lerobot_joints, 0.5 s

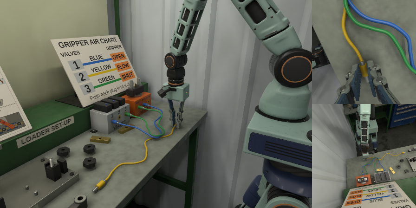R joints -15 34 -21 126 14 23 74, 415 -55 23, 0 -11 -99, 100 -1 0, 14. Torso joints 430. Camera 29 751 443, 49 -80 -35, -85 -52 1
{"j1.pos": -14.7, "j2.pos": 33.8, "j3.pos": -21.1, "j4.pos": 125.6, "j5.pos": 14.4, "j6.pos": 22.6, "j7.pos": 74.1, "grip.pos": 10, "t1.pos": 430.0}

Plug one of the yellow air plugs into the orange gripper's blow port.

{"j1.pos": -16.0, "j2.pos": 31.5, "j3.pos": -22.7, "j4.pos": 125.4, "j5.pos": 13.2, "j6.pos": 25.1, "j7.pos": 74.5, "grip.pos": 0, "t1.pos": 430.0}
